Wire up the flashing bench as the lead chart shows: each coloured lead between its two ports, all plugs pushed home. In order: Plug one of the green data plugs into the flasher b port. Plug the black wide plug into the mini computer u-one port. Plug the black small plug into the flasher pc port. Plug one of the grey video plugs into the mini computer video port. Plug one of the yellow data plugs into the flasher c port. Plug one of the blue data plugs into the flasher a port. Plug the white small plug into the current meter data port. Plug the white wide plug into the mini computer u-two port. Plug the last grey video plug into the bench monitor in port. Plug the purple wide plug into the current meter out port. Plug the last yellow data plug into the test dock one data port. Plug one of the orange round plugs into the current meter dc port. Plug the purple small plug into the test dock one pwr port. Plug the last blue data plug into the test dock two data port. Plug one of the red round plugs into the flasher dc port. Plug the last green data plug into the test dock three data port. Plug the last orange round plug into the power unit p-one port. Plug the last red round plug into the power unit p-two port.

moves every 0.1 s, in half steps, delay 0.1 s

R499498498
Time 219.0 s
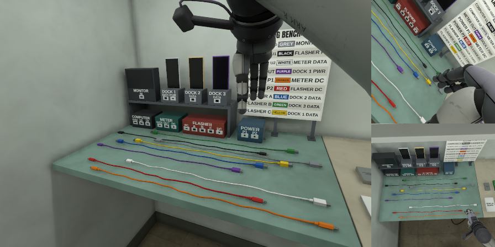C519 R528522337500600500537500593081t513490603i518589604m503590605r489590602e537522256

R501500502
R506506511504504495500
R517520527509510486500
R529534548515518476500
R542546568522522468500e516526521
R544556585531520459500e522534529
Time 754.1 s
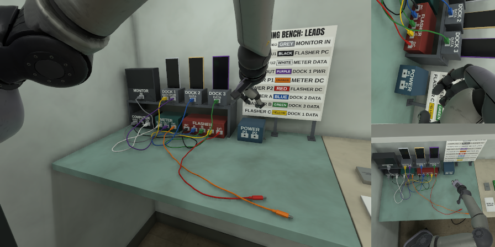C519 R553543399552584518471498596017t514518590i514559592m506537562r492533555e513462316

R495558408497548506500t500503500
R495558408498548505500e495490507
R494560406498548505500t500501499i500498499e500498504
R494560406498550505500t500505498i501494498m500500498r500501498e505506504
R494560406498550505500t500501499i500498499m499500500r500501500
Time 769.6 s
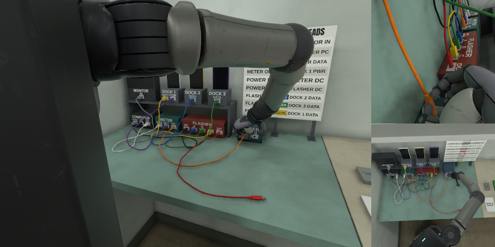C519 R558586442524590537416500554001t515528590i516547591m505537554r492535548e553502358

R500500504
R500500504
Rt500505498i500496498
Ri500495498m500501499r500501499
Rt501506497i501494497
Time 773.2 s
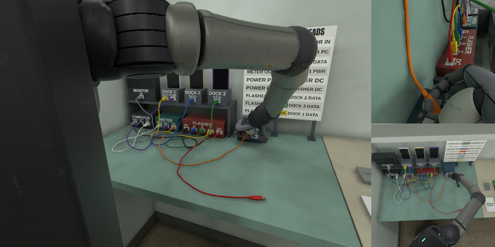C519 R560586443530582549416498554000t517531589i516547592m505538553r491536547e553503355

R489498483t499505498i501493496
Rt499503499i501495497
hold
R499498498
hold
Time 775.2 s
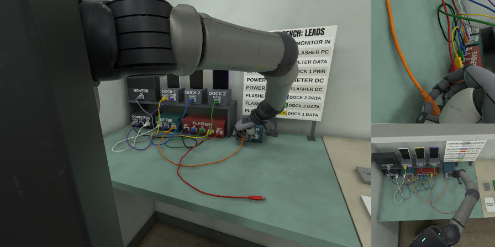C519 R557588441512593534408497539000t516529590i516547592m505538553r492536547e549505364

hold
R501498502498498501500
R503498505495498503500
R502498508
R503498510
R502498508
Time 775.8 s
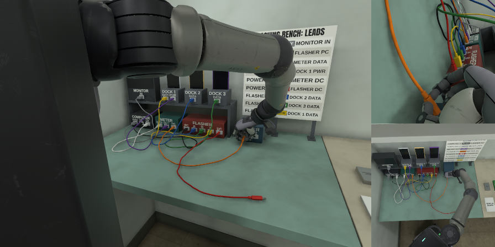C519 R558588442510594532408497539000t516529590i516547592m505538553r492536547e548506366

R501496506
R501494506
R502492504
R502492504t501506497i500495497
R502490504t501507497i501494497
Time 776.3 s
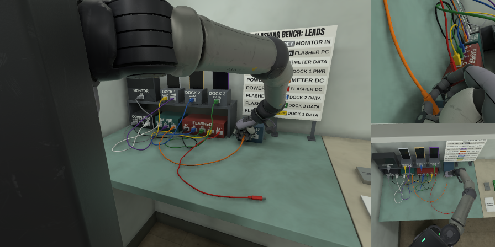C519 R558588443510594531408497538000t516530590i516547592m505538553r492536547e547507368

R500490504i501493496
Rt501508496i502492496
R502494504t501509496i502491495
hold
hold
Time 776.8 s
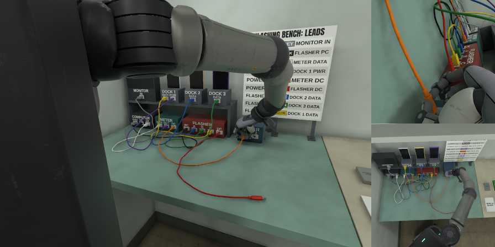C519 R558587443510594531408497538000t518530590i517547592m505538553r491536547e547506368

Ri500490494
R499496503
hold
hold
R505496504507500496500t501511494i503489493
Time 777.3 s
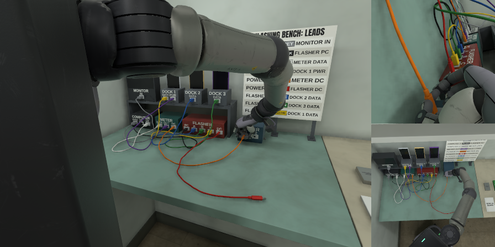C519 R558587443510594531408497538000t518531590i515547592m505538553r491536547e547506368

R505498506514500493500t501518488i504482487m500500501r500500501
R509498509519500490500t502522485i505479483
R509496509521502489500
R510496511522502491500i506478482m500500499
R511496512522502491500r500500499
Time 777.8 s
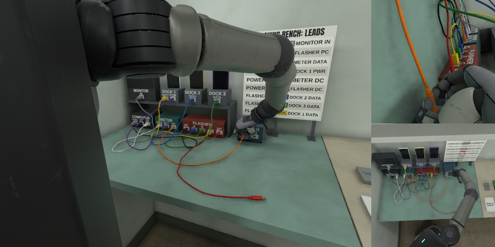C519 R559587444514590540407498537000t519533589i516547592m505538554r491536547e548506366

R512494514524502490500
R514494513521502489500
R514492513516502492500
hold
R512494510505504497500
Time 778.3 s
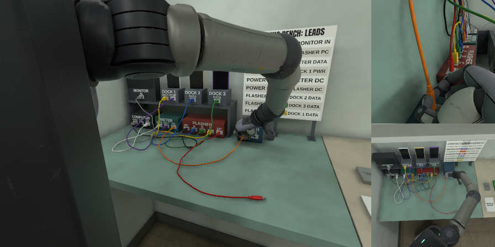C519 R559587445519584552407498537000t521534588i515548592m505538552r491536546e550506362

R512494510
hold
hold
R510494506t497515491i505480485
R505494502t496512494i504483489
R502496499t495510495i503485490
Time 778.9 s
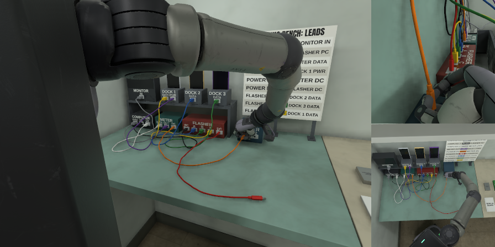C519 R559587445520583552407498537000t521534588i515548592m505538552r491536546e551506361

R498498496t497507497i502488494
Rt500503499i501495498
Rt501500499i499500500
Rt501499499i498501499
Rt500498499i499502499
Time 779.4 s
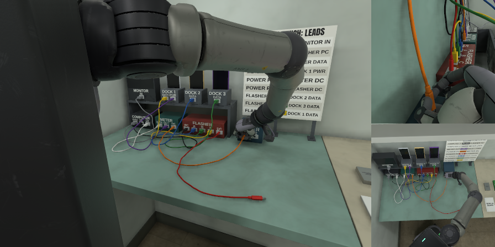C519 R559587445520583553408498538000t521532589i516550593m505538552r491536546e551505360

Rt500496501i499503499
Rt497491503i499507499m500499504r500499504
Rt495491503i499506499m500500505
Rt495495501i500503499m500501506r500499504
Rt496499500m500500505r500499505
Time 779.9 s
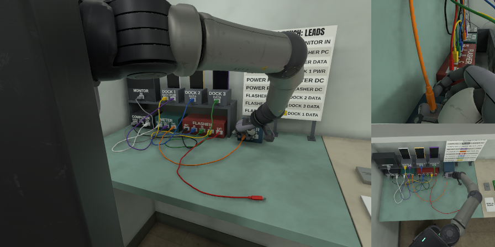C519 R559587445520583553408498538011t518523591i514556592m505537556r491535550e551505360

Rm500500504
Rm500499504r500499504
hold
hold
R495496494
R492496489
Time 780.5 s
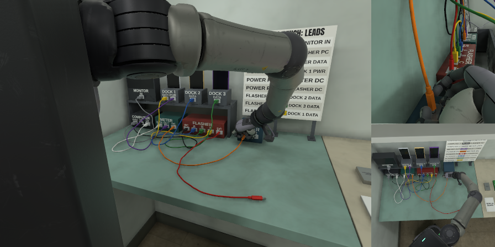C519 R559587445520582553408498538011t515523590i515556591m505537562r491534555e551505360

R489496483
R491496482
R493496486
hold
hold
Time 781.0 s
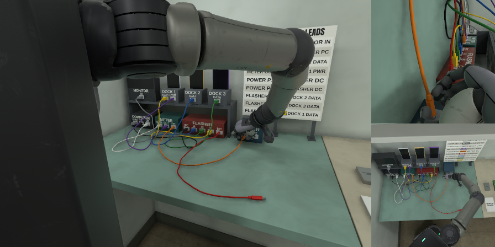C519 R558586442520582553408499538011t515523590i515556591m505537562r491534555e553504357

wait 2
Rt500504500i500495500
hold
Rt500504500
Ri501495500
Ri501495500
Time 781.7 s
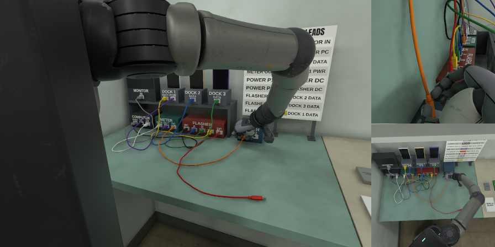C519 R558586442520582553408498538005t515527591i515552591m506537562r491534555e553504356

Rt500498500
Rt499496500i500495500
Rt500501499i500498499
Rt501505497i501496497m500500497r500501498
Rt501509497i501494496r500500497
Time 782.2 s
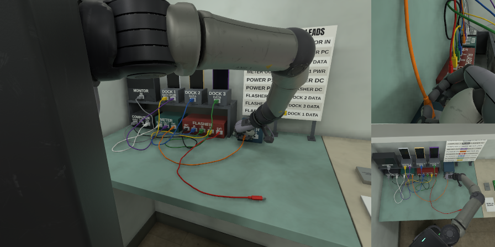C519 R558586442520583553408498538004t514525590i516546592m506537562r491534555e553504356

Rt501507497
Rt500508498i501493497m500500497r500500498
Rt501508497r500500498
Ri502492496m500500497r500500498
R498498501m500500497r500500498
hold
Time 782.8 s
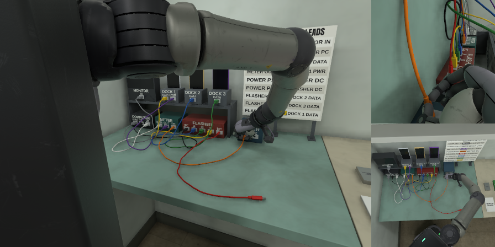C519 R558586442520582553408498538001t515528590i516546592m506537557r491534551e553504356

Rt501510495i500490494m500500498r500501498
R499498503t502518490i501484488m500501498
R502496508t503523484i502480482
R506496511t504524484i505479482r500501499
R507496514t504525483i505478482m500500499r500501499
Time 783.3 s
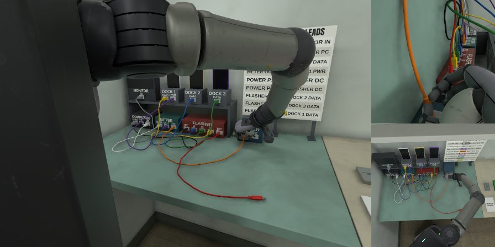C519 R558586441520583553408498538001t515528591i516546592m506538554r491535549e553504356

R508496516
R511498517t503525482r500501499
R512498519
R513498520
hold
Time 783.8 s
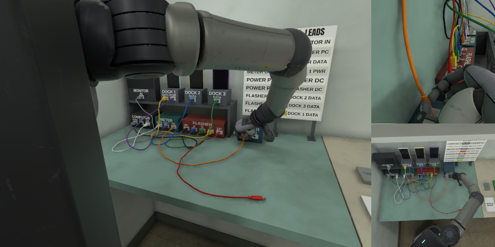C519 R558586442520583553407498538001t518528591i516546592m506538553r491536547e552504358

hold
hold
hold
R505500509
R500498504
R497498504
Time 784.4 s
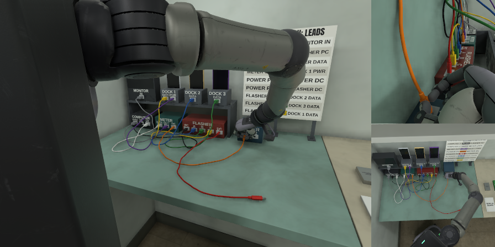C519 R559586443520583553407498538000t519529591i516546592m506538553r491536547e552505359

hold
R498498505t499525481
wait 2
R500496509t498522484i504481485
R503496510t496518488i503485489
R505496513t496515490i503487491
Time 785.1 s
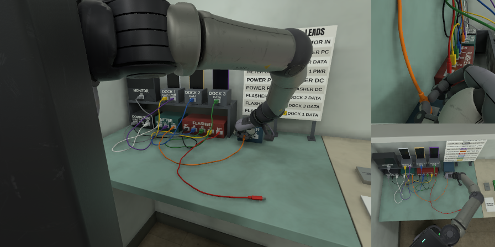C519 R559586443520583552408498538000t519528592i516545592m506538553r491536547e552504358

R506496515t496513491i502489493
R507498517t496512492i502490494
R507500514t499510494i502491495
R506502511t502505499i501495498
R506500508
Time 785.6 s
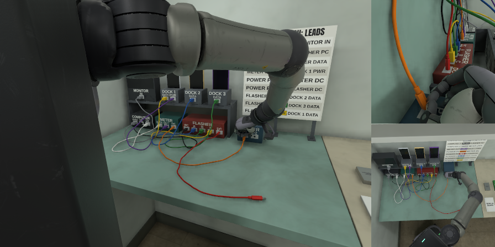C519 R559585445520583553408498538000t513533588i517541589m506538553r491536547e552505360

hold
hold
hold
hold
Rt502504499i501496498m500500499
Rt501500501i500499500
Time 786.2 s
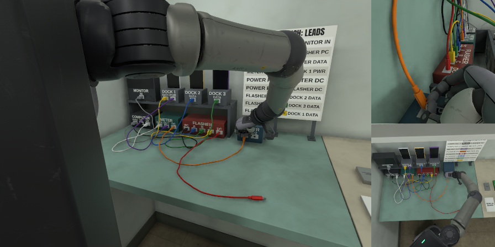C519 R559585445520582553407499537000t513534589i516541590m506538553r491536547e551505360

R499502503500500500500m500500502r500499501
Ri499500500m500499503r500499502
Rm500499504r500499503
hold
hold
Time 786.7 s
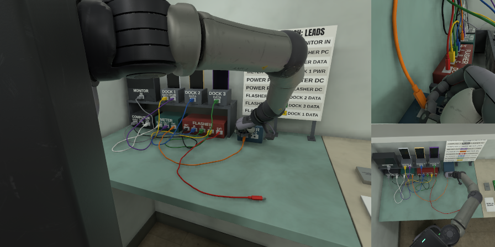C519 R560585445520582554407498537000t514533589i516542591m506537555r491535548e551505360

Rm500500501
Rt501499501r501500501
Rt501497501i500503501m500500502r501500502
Rt501492501i499510501m500499503r501499504
Rt500490502i498514501m500499503
Rt500491501i498513501m499500504
Rt500495500i499507500r500500503
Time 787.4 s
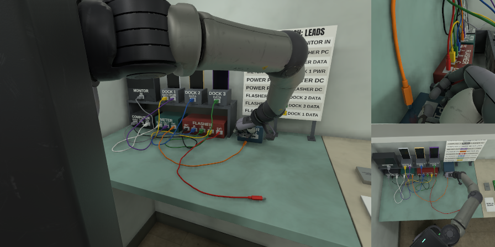C519 R560585445520582554407498537006t514525590i515553591m506535559r492533552e551505360

Ri500502500r500500503
Rt500501500i500499500m500501501r500500504
R498498505t500501500r499501504
hold
Rr499502503
hold
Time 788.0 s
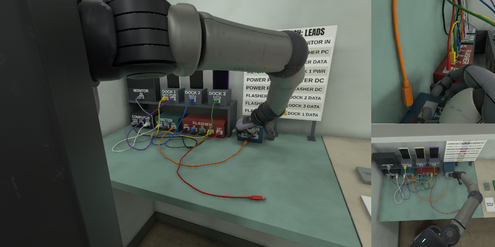C519 R560585445520582554407498537011t514523590i514556592m505537562r491533556e551505360

hold
R489488483t500499500i500501500
R479476459t500497500i500502500
R466462430r501500499
R458452411t500497500i500502500r501499498
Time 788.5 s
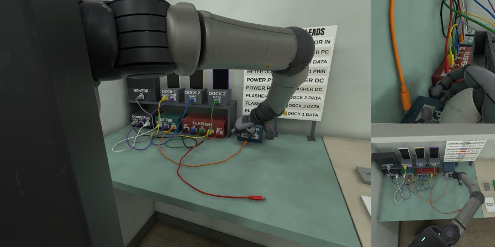C519 R558584442520582553407499537012t514522590i514557592m505537562r491535558e553503357

R456452412
R461458426
R475472452r500500499
hold
R494494492
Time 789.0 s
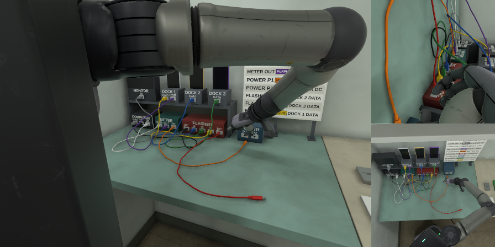C519 R551576427521582554407499538015t514520590i514559592m505537562r492534556e558499336

hold
hold
hold
R507496517494506501500t500505500i500495500
R517494536488514504500
R529498559480522506500i500495500
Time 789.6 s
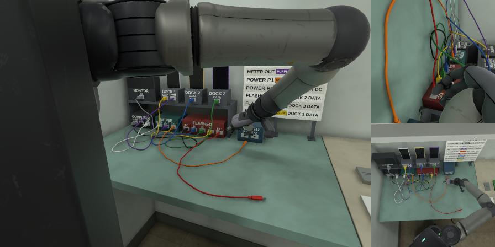C519 R551575427520582553407499538014t514520590i514558592m505537562r492534555e558499335

R535506572477526508500i501495500
R531524563480524508500t500501500i501495500
R523536549485518506500t500501500i501495500
R513532525t500502500i500496500
Rt500503500
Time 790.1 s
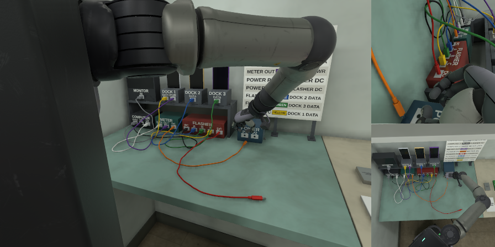C519 R557578438523590538414500551006t514525590i515550592m505537562r492534555e556501349

R499504503500502500500t500503500
Rt500504500
Rt500504500
Rt500501499i500497498
Rt500499499i500498499
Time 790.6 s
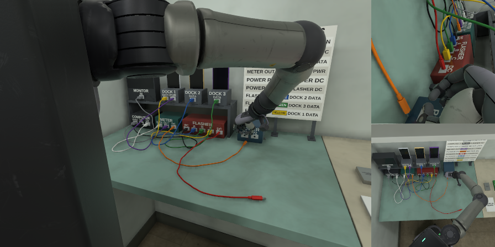C519 R558581440523590536415500553000t514530590i515548592m505537562r492534555e555502352

Rt500496500i500502500
Rt500494501i499508501
Rt500494501i499509501
R500498500i499507500
hold
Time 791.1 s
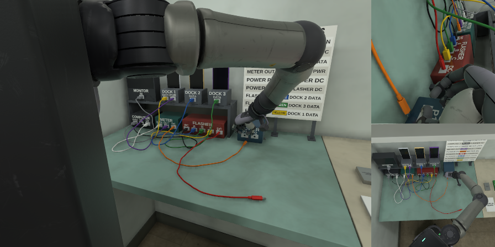C519 R558581440523590536415500553009t514524591i515554592m505537562r492534555e555502352

hold
R497498499
R497508499
R500522500
R501540502500498500500
R503552501
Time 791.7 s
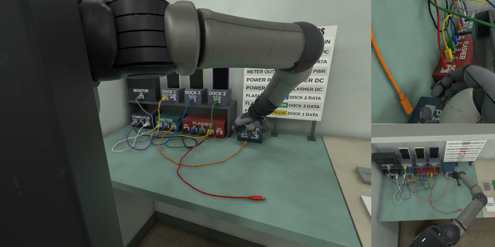C519 R558583440523590536415500553011t514523591i514556592m505537562r492534555e554502353

R501552502
R500544500
R500530500
R499516498
hold
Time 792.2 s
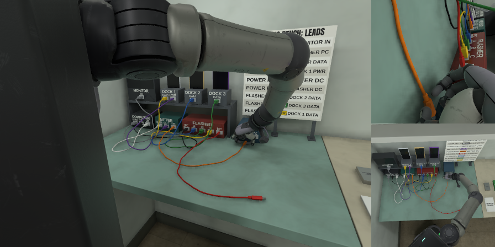C519 R559592440522590537415500552011t514523591i514556592m505537562r492534555e552506358

R497502499
Ri500499500
R497502499
Rt500504500i500496500
Rt500505500i500495500
hold
Ri501495500
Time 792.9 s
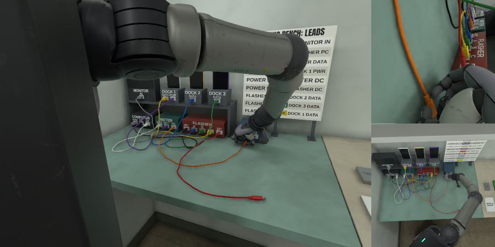C519 R559592440522590537415500552007t514525590i515554591m505537562r492534555e552506359

hold
Ri500496501
Rt500496500i500496501
Ri500496501
Ri500495500
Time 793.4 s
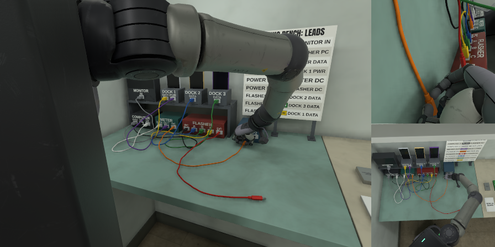C519 R558592440522590537415500552003t514527590i515549591m505537562r492534555e552506359

Ri501495500
Ri501495500
Rt501503499i501499499
Rt501507498i500497498m500500498r500500498
Rt501508497i500496497m500500497
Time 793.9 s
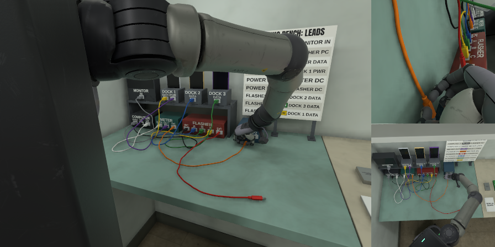C519 R559592440522590537415500552004t514524590i516544591m505537562r492534555e552506359

Rt500504498i500497498r500500497
R499496498t501504498i501496498m500500497
R499492498t501504498i501495497m500500497r500500498
R497482499t501506498i501493497r500500498
R497476499t500505499i501494498m500500497r500500498
